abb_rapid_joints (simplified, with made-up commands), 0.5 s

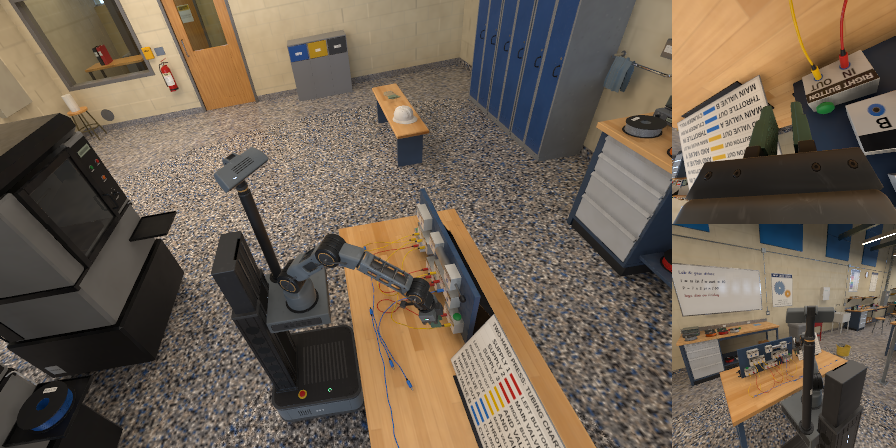R joints 29 38 78 5 43 -11, 596 -288 168, 34 -13 -93, 36 93 1, 20. Torso joints 470. Base. Camera 323 -980 1327, -3 76 -65, 98 -9 -15
MoveAbsJ [29.2,38.3,77.6,4.8,43.0,-10.8], v10, fine, tool0;
g_MoveTo 19.8;
Set_torso [470.1];
Set_base [0.0,0.0,0.0];

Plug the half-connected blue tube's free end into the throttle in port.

MoveAbsJ [32.5,37.0,79.0,-4.1,45.9,12.7], v150, fine, tool0;
